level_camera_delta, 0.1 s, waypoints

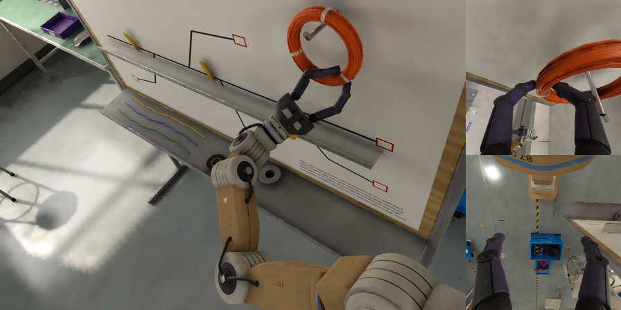R 445 379 166, 0 100 0, -77 0 64, 126, tips 0 -74 146, 0 74 147. L 83 546 580, 87 -31 38, -48 -71 51, 20, tips 0 19 146, 0 -18 146. Camera 1177, -20 77 60, 97 25 0

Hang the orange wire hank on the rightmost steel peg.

R500500500 L501503500499500500508t500504499i500494500
